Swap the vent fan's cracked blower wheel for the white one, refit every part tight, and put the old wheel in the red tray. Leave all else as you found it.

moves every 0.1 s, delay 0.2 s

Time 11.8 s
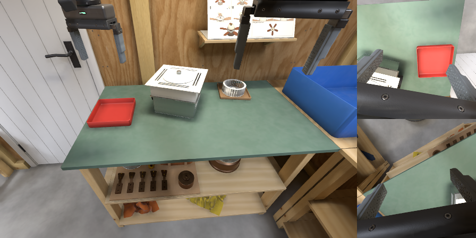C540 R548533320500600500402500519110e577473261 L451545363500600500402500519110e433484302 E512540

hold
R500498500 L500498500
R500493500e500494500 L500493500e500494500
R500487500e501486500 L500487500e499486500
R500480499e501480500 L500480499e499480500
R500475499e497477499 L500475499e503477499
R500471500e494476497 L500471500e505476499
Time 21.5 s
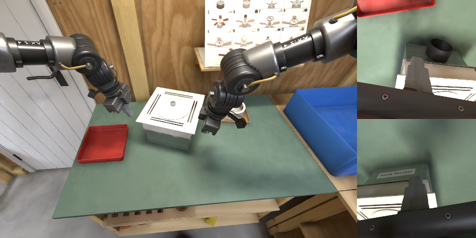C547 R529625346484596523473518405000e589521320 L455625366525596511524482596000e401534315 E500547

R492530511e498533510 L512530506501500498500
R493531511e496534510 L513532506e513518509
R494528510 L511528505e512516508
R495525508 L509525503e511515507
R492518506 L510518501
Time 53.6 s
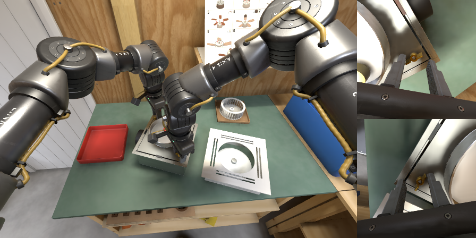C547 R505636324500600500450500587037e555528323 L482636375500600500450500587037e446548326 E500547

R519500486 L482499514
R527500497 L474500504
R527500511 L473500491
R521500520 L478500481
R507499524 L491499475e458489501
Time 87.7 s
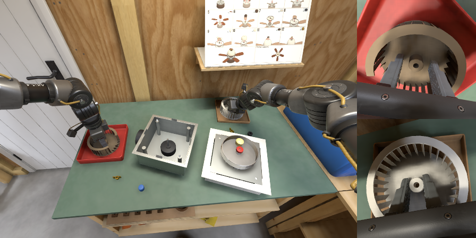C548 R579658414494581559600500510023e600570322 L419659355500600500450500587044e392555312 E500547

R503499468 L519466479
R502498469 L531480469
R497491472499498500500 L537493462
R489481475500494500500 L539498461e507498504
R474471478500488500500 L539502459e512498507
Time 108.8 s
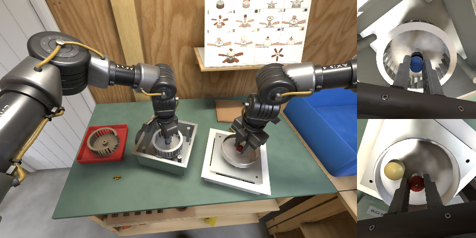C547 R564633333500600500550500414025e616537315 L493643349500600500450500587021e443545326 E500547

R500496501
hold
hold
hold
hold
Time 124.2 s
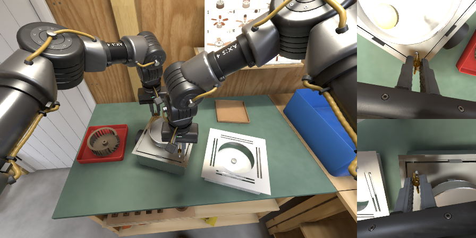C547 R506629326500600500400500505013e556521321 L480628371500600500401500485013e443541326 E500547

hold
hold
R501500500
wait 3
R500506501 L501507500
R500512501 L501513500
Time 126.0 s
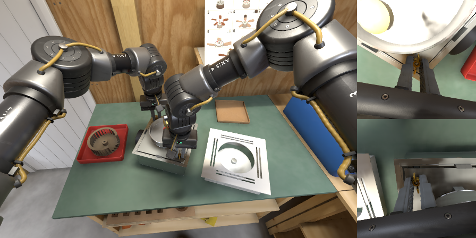C547 R506637327500600500400500505013e554528323 L480637372500600500401500485013e444548327 E500547

R500501500500518500500e501503501 L501502499499522500500
R500501500500537500500 L501502499499544500500
R500501500500547500500 L501502499500557500500
R500501500500548500500 L500502499500558501500e506486498
R500501500500549500500 L500502499500558501500e505491499
R500501500500545500500 L500501499500554500500
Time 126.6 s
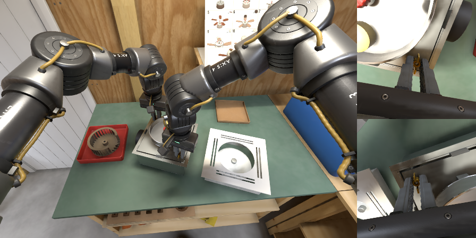C547 R506637327500600500414500551013e557531324 L480637372500600500409500542013e445543326 E500547

R500501500500530500500 L500501499500536500500
R500501500500512500524 L500501499500515501524
hold
hold
R500500500500500500500 L500500500500500500500
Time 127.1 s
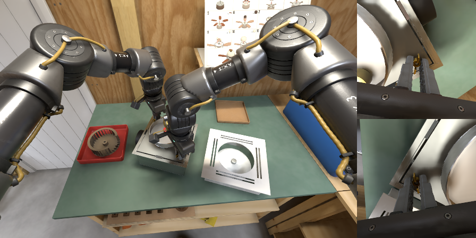C547 R506638327500600500450500586013e558535325 L480638372500600500450500586013e446542326 E500547

L500499500
R500495498 L500495501
R503492498 L497492502
R513493499 L487493501
R523497500 L477497500
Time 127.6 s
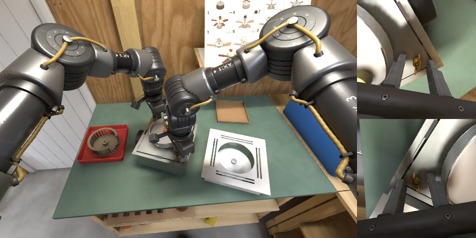C547 R507638326500600500450500587037e558534325 L480638372500600500450500587037e446542326 E500547

R524499493 L476499508
R516500484 L484500517e499510501
R502501477e497497498 L499501523e519518502
R489501475 L511501523e536524500
R477500482 L524500516e543521498
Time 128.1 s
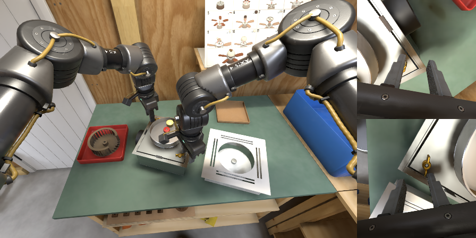C547 R515636324500600500450500587037e566532325 L472636375500600500450500587037e441541326 E500547

R471500491 L529500507
R475500505 L525501493
R484500516 L516500483
R498500524 L501500477
R510500525 L489500477
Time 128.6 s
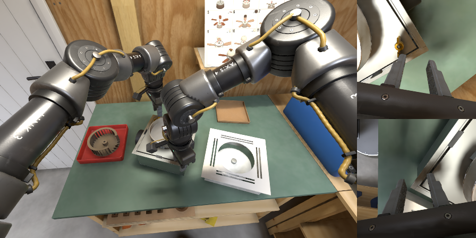C547 R505636318500600500450500587037e555532324 L482636380499600500450500587036e455548326 E500547

R523500518 L477500483
R529500508 L472500492
R525500493 L476499506
R517501482 L484499517
R503501476 L498500523
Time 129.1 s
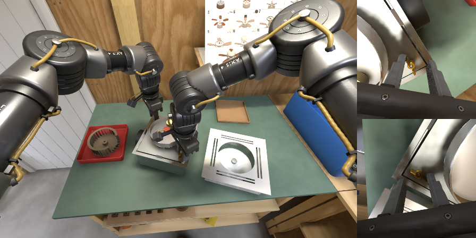C547 R511636326500600500450500586037e563532325 L476636372500600500450500587037e440545326 E500547

R489500476 L511501524
R476500482 L524501517
R471500492 L529500507
R475500505 L525500493
R484500516 L516501483
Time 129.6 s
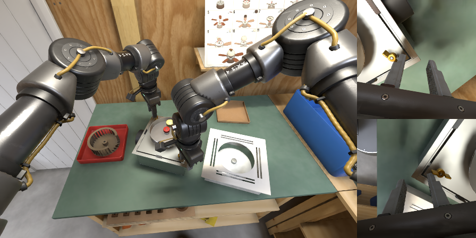C547 R509636317500600500450500587037e558532324 L477636381500600500450500587036e456550325 E500547

R497500523 L501501477
R510500525 L489500476e459487503
R523500519e520494501 L477499483
R529500508e524494501 L472499492
R525499493 L476500506
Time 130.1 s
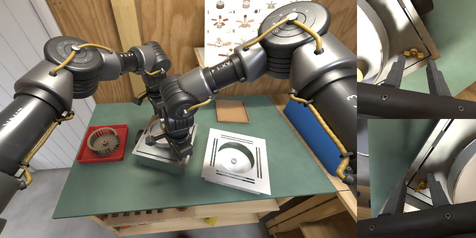C547 R505636324500600500450500586037e557533325 L481636374500600501450499587036e447547326 E500547

R517500482 L484500517
R503500477 L498500523
R490501476 L510500524
R477500482 L523500517
R471500491 L529500508
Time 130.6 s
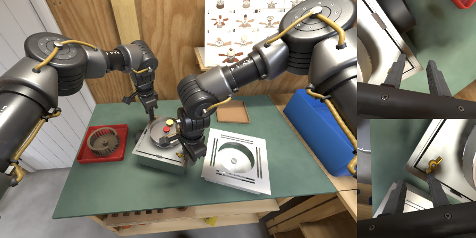C547 R514636320500600500450500587037e563531325 L473636378500600500450500587037e447548326 E500547

R474500505 L525501493
R483500516 L516501482
R497500523 L501500477e469485503
R510500525 L489500476
R523500518 L476500483
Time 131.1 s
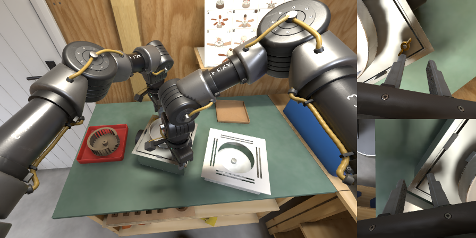C547 R504636319500600500450500587037e555532324 L482636379499600500450500587036e455549326 E500547

R529500508 L472500492
R525500493 L475499506
R517501483 L484499517
R502501476 L498500523
R489500475e485498499 L511500524
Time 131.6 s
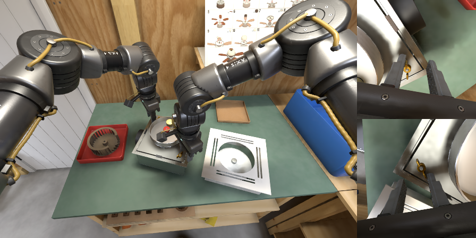C547 R513636325500600500450500587037e565532325 L474636373500600500450500587037e439545326 E500547

R476500482e474499498 L524501517
R472499490e472500497 L528499509
R475496496 L524496502
R483492501 L516493498
R491492511 L509493489500500500500
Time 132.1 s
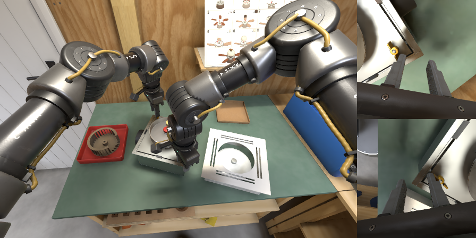C547 R508637316500600500450500587037e557532324 L479637382500600500450500587037e456550325 E500547

R497497520 L503497480
R505504525 L494503476
R511508523 L488507478
R510507515 L490506486
hold
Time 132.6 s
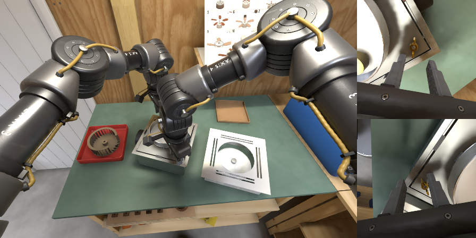C547 R504635323500600500450500587037e555531324 L483635375499600500450500587037e451547326 E500547

L500500498
hold
hold
R500500500
hold
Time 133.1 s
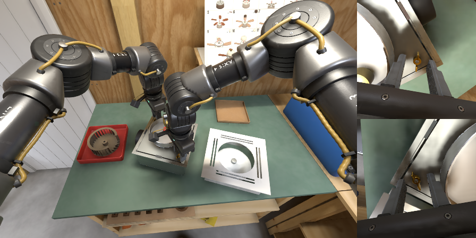C547 R506637327500600500450500587037e558533325 L480636372500600500450500587037e444547326 E500547

L500501501
hold
hold
hold
R499503499 L500503500
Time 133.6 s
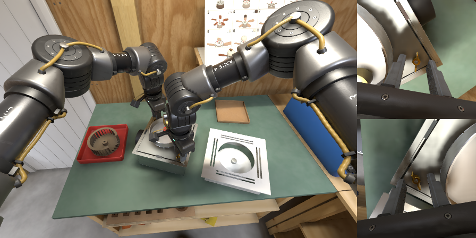C547 R506637327500600500450500587037e558533325 L480637372500600500450500587037e444547326 E500547

R499506499500500500463 L500505499500500500463
R500505499 L500505499
hold
R500500500
hold
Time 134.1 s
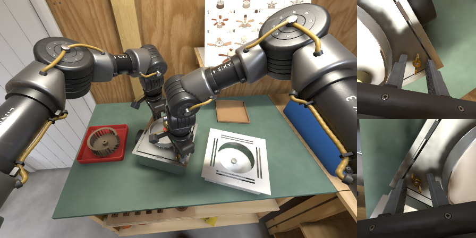C547 R506638326500600500450500587028e557534325 L480638372500600500450500587025e444548326 E500547

hold
R500500500500504500500 L500499500500503500500
R500500500500522500500 L500499500500521500500
R500500500500542500500 L500499500500540500500
R500500500500554500500 L500499500500551500500
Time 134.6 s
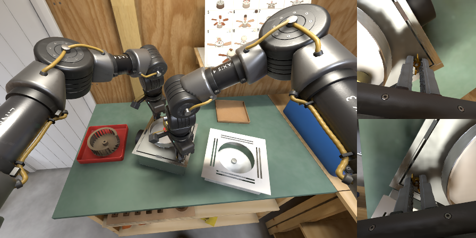C547 R506638326500600500454500589013e557534325 L480638372500600500454500589012e444548326 E500547

R500500499500557500500e504510502 L500499500500553500500e503486499
R500500499500557500500 L500499500500553500500
R500500499500557500500 L500499500500553500500e501493499
R500500499500558500500 L500499500500554500500e499499500
R500500499500557500500 L500499500500553500500e498500500
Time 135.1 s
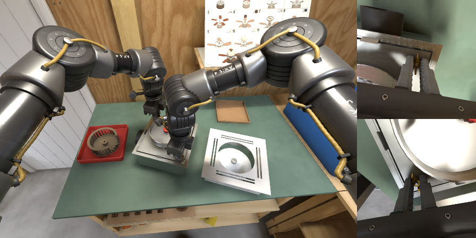C547 R506638326500600500544500590012e560539326 L480639372500600500539500592012e446543326 E500547

R500500499500557500500 L500499500500554500500e499500500
R500500499500557500500e501502500 L500499500500554500500e499499500
R500500499500557500500e500499500 L500499500500554500500e499499500
R500500499500557500500 L500499500500553500500e500500500
R500500499500557500500e500499500 L500499500500554500500
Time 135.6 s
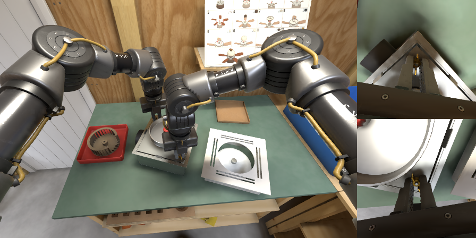C547 R506638326500600500599500512012e561544327 L480639372500600500597500523012e446543326 E500547

R500500500500557500500 L500499499500554500500e499499500
R500500500500557500500e500500500 L499499499500554500500e498500500
R500500500500554500500e501497499 L499499499500550500500e498501501
R500499500500536500500 L499499499500534500500
R500499500500516500500 L499499499500515500500
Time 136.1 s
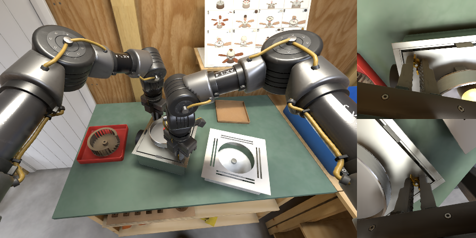C547 R506639326500600500565500424012e562544327 L480639372500600500578500437012e446543326 E500547

hold
hold
R500499499500502500525 L499499499500501500525
hold
hold
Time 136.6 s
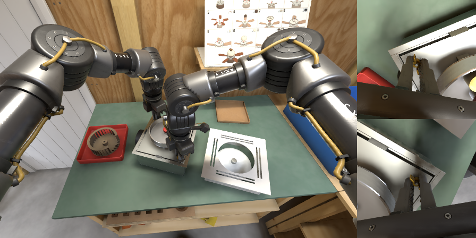C547 R506638326500600500548500412012e561543327 L480639372500600500563500423012e446542326 E500547

R500500500
hold
hold
R500498500 L500498501
R500486499 L500487500
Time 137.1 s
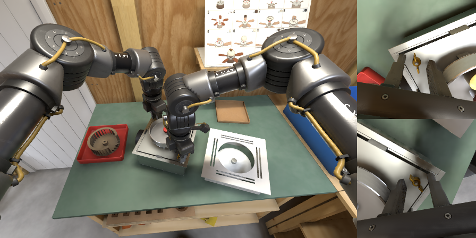C547 R506638326500600500546500411037e562543327 L480638372500600500563500422037e446542326 E500547

R500472499 L500473500
R501457499e505465494 L500458499
R506452499500498500525e507451489 L497452499
R522463499500493500500e522458490 L482463502
R541481499500488500500e539475493 L464481506
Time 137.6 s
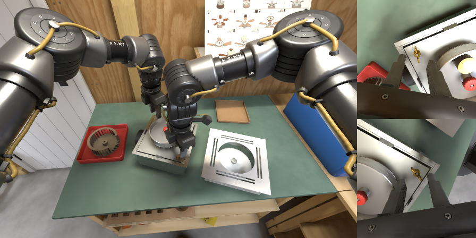C547 R507624326500600500547500412037e564530325 L480624372500600500563500422037e444532324 E500547

R553499500500485500500 L451499509
R556509501499484500500 L447508510e464507500
R557513500499484499500 L446512510e465512500
R556514499500483499500 L445513509e467513499
R555514498500484500500 L446515508e470516499
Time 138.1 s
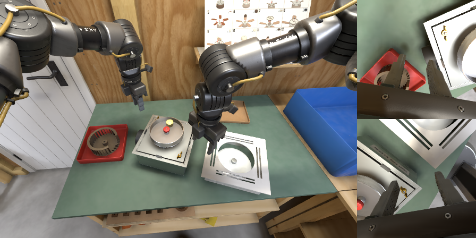C547 R529621326499600500565500424062e581525322 L460621375500600500563500422037e432530323 E500547

R555514498500484500500 L450518508e474519499
R556514500500484500500 L464523506
R556515500500484500500 L477525504
R556515499500484500500 L490517502
R556515499500484499500
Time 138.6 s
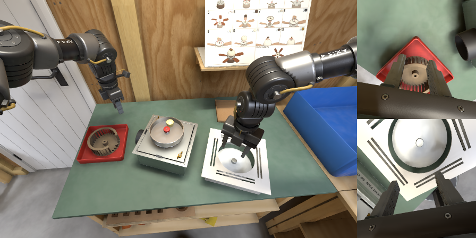C547 R560629326499600500585500448062e613530315 L436632378500600500563499422037e418540322 E500547

R555517499500484499500e540511476
R550520499500485500500e537518476
R537524499500489500500e531526481
R524526500500493500500
R511518500
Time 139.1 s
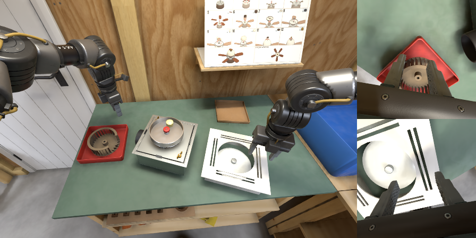C547 R583637327499600499595500470062e630536306 L435633379500600500563500422037e418541323 E500547

R503506500501499499500
hold
hold
hold
hold
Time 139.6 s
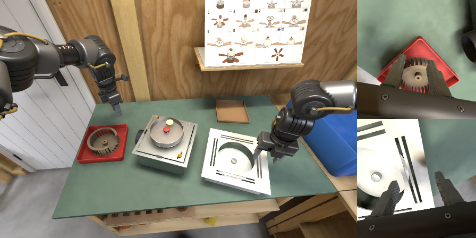C547 R588643326500600500597500474062e635543303 L435633379500600500563500422037e418541323 E500547

hold
L501499500
hold
hold
hold
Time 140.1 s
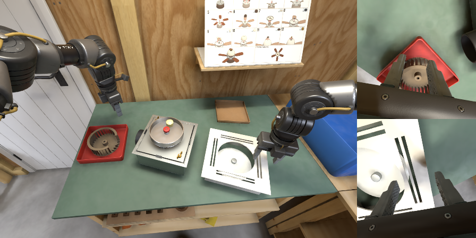C547 R588643326500600500596500474062e635543303 L435633379500600500563500422037e418541323 E500547

R500511501
R500521502500499500500
R500521502
R500513501
R500506500
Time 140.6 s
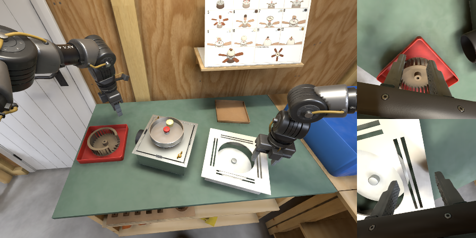C547 R588648327500600500597500474062e634546304 L435633379500600500563500422037e418541323 E500547

L500500499
hold
R500500500500500500460
R500500500500500500460
R500500500500500500460
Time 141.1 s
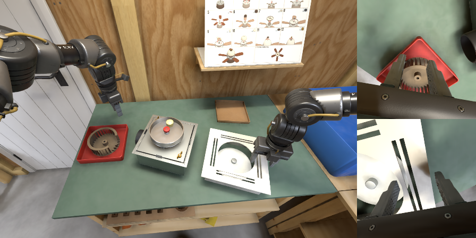C547 R588650327500600500597500475062e634548305 L435633379500600500563500422037e418541323 E500547

R500500500500500500460
R500497500500500500490
R500486500500500500490
R500472500500500500490
R498457500e504471492
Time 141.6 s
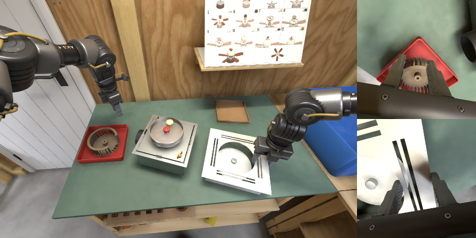C547 R588650327500600500597500475049e634548305 L435633379500600500563500422037e418541323 E500547

R495447500e502464491
R489443502e496463494
R483444504e491464497
R474449507e483466503
R466454509e476468508
